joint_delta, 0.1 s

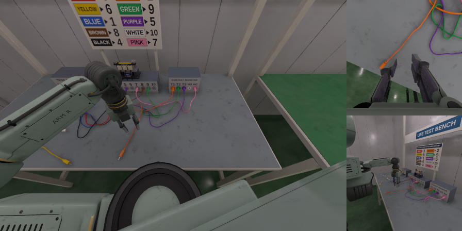R joints -80 98 71 134 -109 -98 112, 545 68 98, 0 -1 -100, 21 -98 1, 36. Torso joints 602. Base. Head -18 52. Camera 227 -23 525, 59 -19 -79, -31 -95 0

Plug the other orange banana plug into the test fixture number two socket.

R414491495530498496742500
